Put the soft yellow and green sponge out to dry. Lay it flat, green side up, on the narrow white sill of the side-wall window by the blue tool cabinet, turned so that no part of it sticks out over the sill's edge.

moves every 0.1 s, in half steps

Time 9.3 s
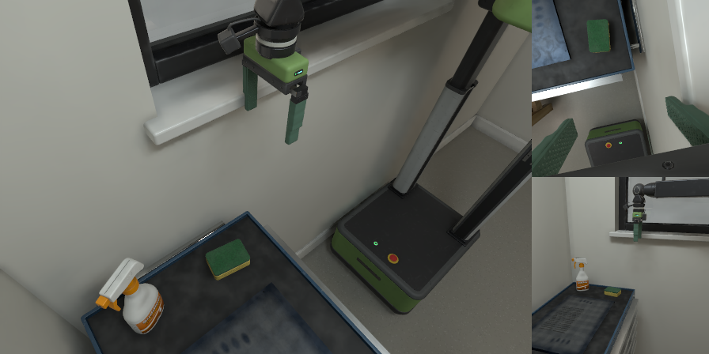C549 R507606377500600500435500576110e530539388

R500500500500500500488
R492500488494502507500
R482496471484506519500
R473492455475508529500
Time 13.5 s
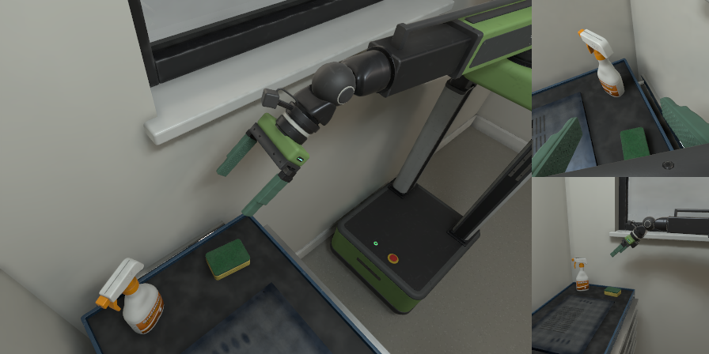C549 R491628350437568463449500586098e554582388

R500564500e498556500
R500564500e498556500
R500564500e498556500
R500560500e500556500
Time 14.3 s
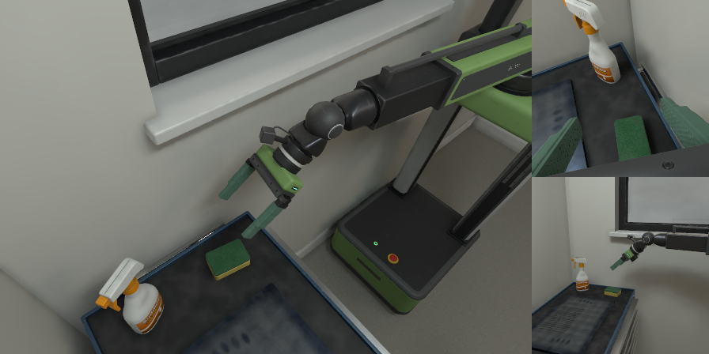C549 R491648350437569463449500586098e554602388

R500562500e500556500
R500562500e500556500
R500562500e500556500
R500562500e500556500
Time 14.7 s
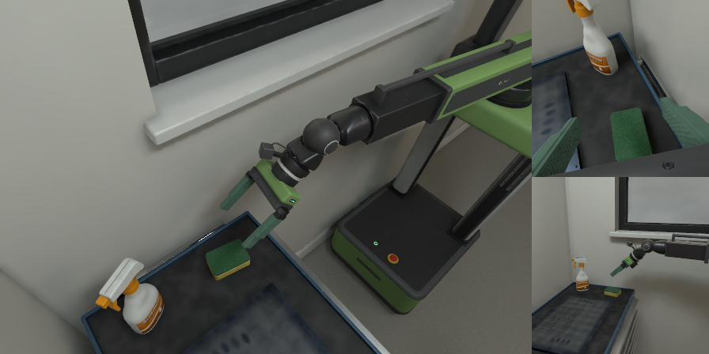C549 R491658350437569463449500586098e554612388

R500564500e500556500
R500562500e498556500
R500564500e498556500
R500562500e500556500
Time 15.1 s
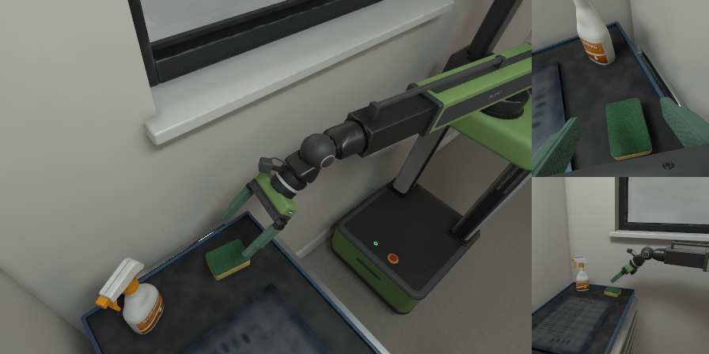C549 R491667350437569463449500586098e554622388

R500560500e500556500
R500556500e504556501
R500548500e505556503
R500540500e503546503
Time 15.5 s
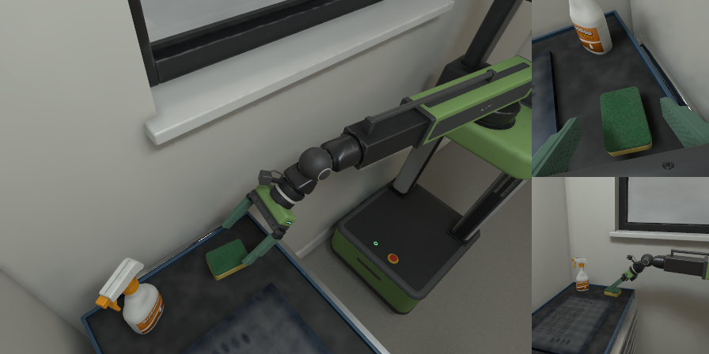C549 R491677350437568462449500586098e555632388

R500530500e502534500
R500520500e502522500
Re500512500
R500504500
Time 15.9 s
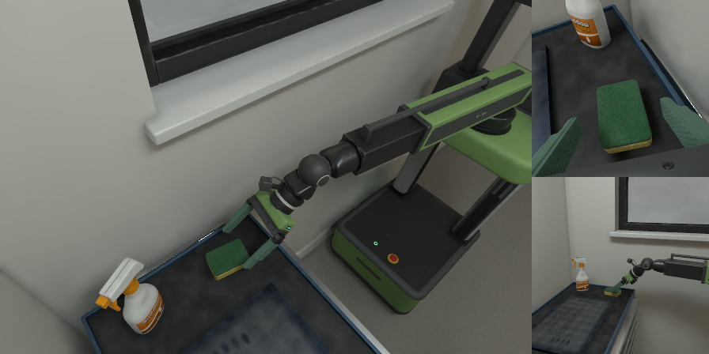C549 R491681350436567462449500586098e555636388

hold
hold
R489518494506500491500
R478536487510500482500
R471546481513500476500
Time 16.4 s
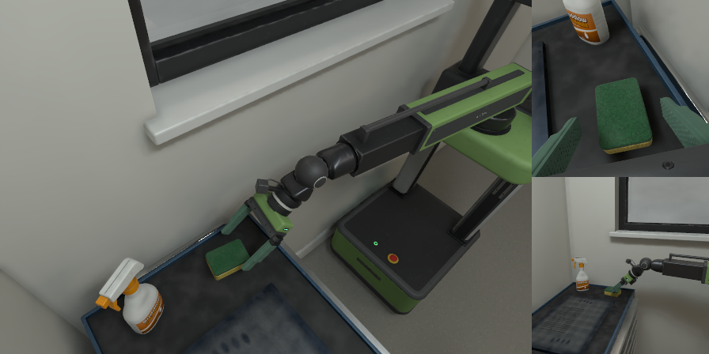C549 R490683350438569463449500586098e552636386

R471544483513500476500
R478534487511500480500
R484526490509500486500
R489518494506500491500
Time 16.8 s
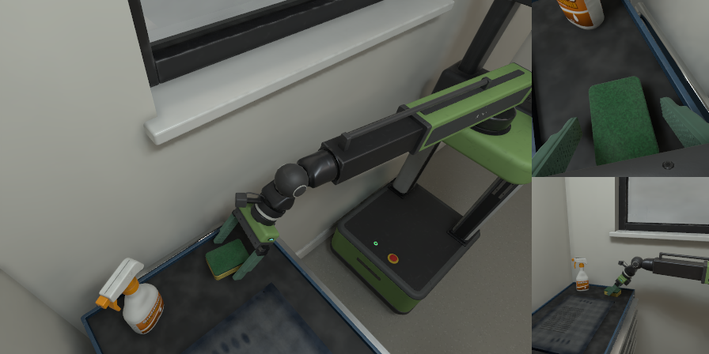C549 R486690347448579469449500586098e541636380

hold
R498504500
hold
hold
R500498500500500500460
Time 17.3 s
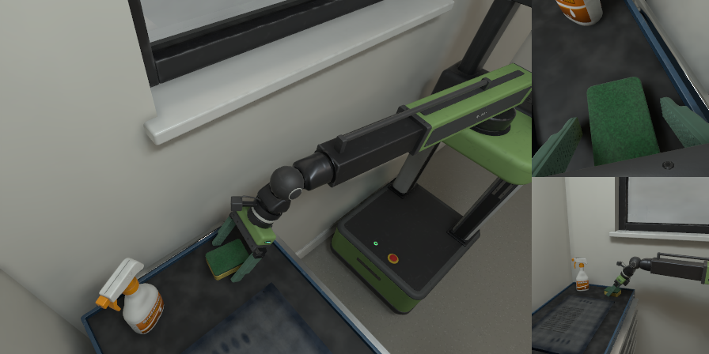C549 R485691346450581470449500586098e540637379

R500500500500500500460
R500500500500500500460
R500500500500500500462
hold
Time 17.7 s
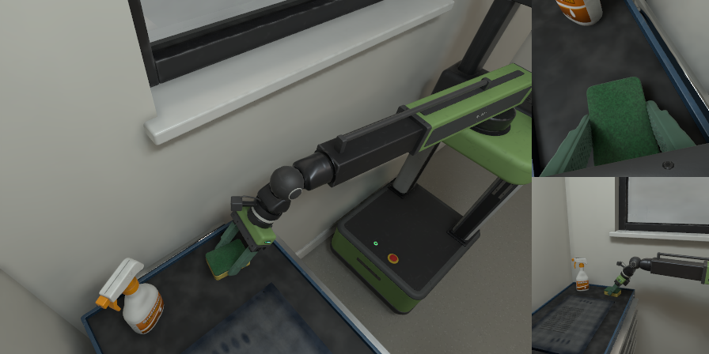C549 R485691346450581470449500586062e540637379

hold
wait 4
R500498500
R500494500e500492500
R500486500e500486500
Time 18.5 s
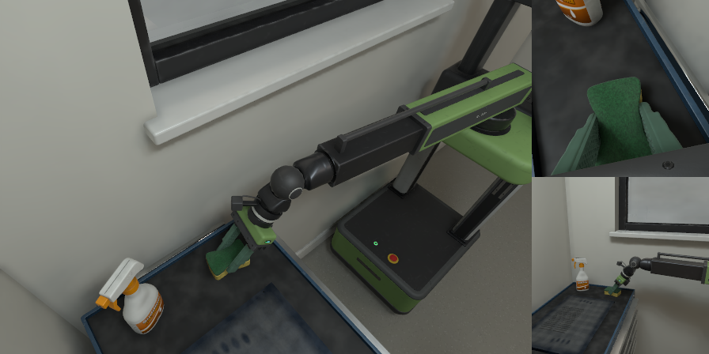C549 R485691346450581470449500586047e540637379

R500476500e498476500
R500468500e498468500
R500460500e498460500
R500452500e500454500
